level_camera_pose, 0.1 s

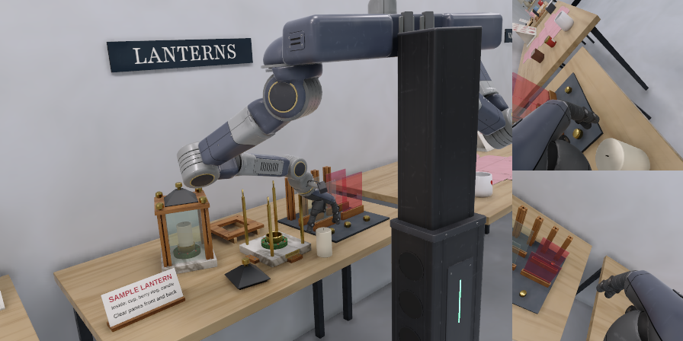R 549 177 1428, 0 100 0, -49 0 87, 96, tips 15 -12 123, 24 105 124, 6 106 125, -10 40 66, -22 39 59. L 171 487 1242, -6 99 8, -84 0 -55, 96, tips 15 8 124, 23 -103 125, 7 -103 125, -10 -40 66, -21 -39 59. Base. Camera 591, -2 23 97, 100 8 0
R637544607500600500451500587096t500500500i500500500m500500500r500500500l500500500 L543622561494599508416500445096t500500500i500500500m500500500r500500500l500500500 B500500500

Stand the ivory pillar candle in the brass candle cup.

Ri499500500 L543626561494599509416500445074t500489500i500512501m500512500
